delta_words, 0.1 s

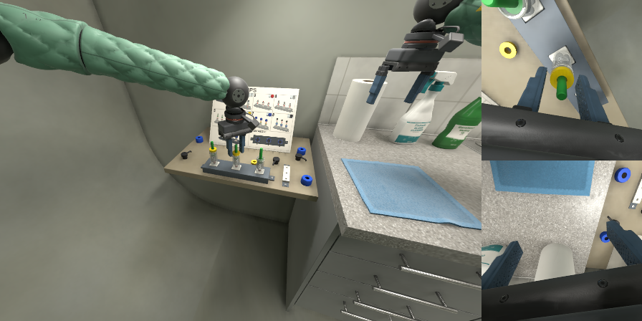R 439 127 486, 0 100 0, -100 0 -8, 110. L -19 323 515, 0 100 0, -86 0 -50, 39. Camera 429, 0 58 81, 100 0 0

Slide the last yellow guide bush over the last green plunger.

R right 0 tipaway 0 L up 8 tipaway 0
